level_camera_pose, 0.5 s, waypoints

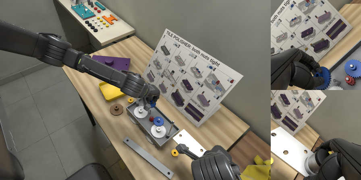R 220 527 138, -2 100 2, 80 1 60, 50, tips 13 8 105, 20 71 106, 5 71 105, -8 36 47, -18 35 42. L 72 604 410, -3 100 4, -80 0 -60, 8, tips 13 -29 105, 20 -48 105, 5 -51 105, -8 -35 49, -18 -35 44. Base. Camera 724, 0 79 62, 100 0 0
R555632284498600502580501560050t500500500i500500500m500500500r500500500l500500500 L518651352497600504420500440008t500500500i500500500m500500500r500500500l500500500 B500500500

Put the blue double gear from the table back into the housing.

R555632284498600501580501560035t502531493i499483498m500484496l500500501 L518658350497600504420500440000t500493498i499502499m500506498l500501501
